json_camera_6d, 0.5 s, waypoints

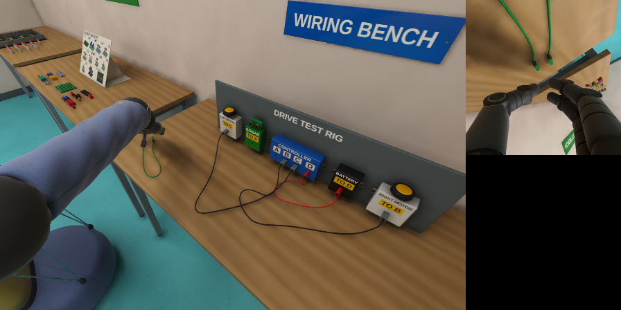R -370 -113 958, -30 1 95, -94 -19 -29, 15, tips 0 -19 177, 15 18 178, -15 18 178. Base. Camera 648, -1 -74 -67
{"arm": {"position": [-0.370, -0.113, 0.958], "rotation": [-0.176, 0.982, -0.069, -0.937, -0.188, -0.293], "gripper": 0.015, "thumb": [0.000, -0.019, 0.177], "index": [0.015, 0.018, 0.178], "middle": [-0.015, 0.018, 0.178]}, "base": [0.000, 0.000, 0.000]}

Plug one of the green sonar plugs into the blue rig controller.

{"arm": {"position": [-0.375, -0.113, 0.984], "rotation": [-0.185, 0.980, -0.080, -0.927, -0.201, -0.318], "gripper": 0.015, "thumb": [0.000, -0.019, 0.177], "index": [0.015, 0.018, 0.178], "middle": [-0.015, 0.018, 0.178]}, "base": [0.000, 0.000, 0.000]}
